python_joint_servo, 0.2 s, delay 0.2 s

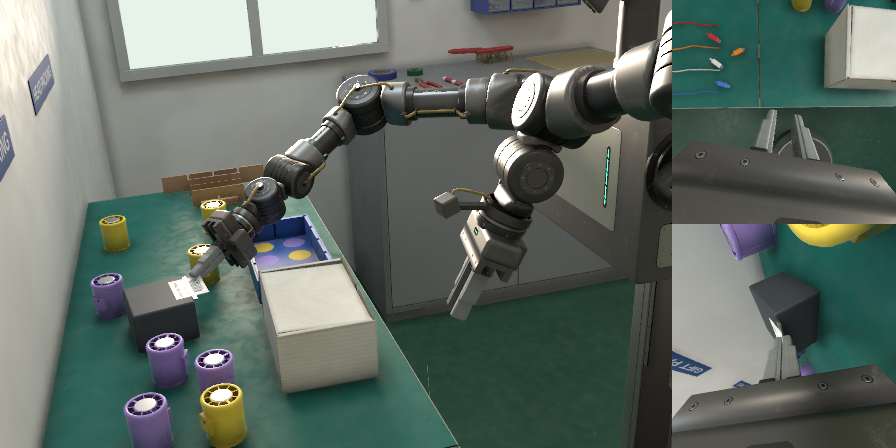R joints 91 37 -121 74 6 2 18, 788 -219 83, 73 55 -39, -41 -10 -91, 0. L joints 140 39 -123 142 -60 -1 -4, 446 238 192, 41 -9 -91, -21 -98 0, 22. Torso joints 628. Base. Camera 775 1085 697, -18 -91 -39, -97 22 -7
right.servo_j([1.587, 0.640, -2.110, 1.285, 0.103, 0.027, 0.322])
right.gripper.move(0.000)
left.servo_j([2.436, 0.673, -2.143, 2.472, -1.042, -0.015, -0.061])
left.gripper.move(0.022)
torso.move(0.628)
base.move(0.000, 0.000, 0.000)

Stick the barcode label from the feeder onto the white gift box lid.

right.servo_j([1.685, 0.621, -2.129, 1.358, -0.062, -0.089, 0.217])
left.servo_j([2.440, 0.673, -2.141, 2.475, -1.043, -0.013, -0.057])
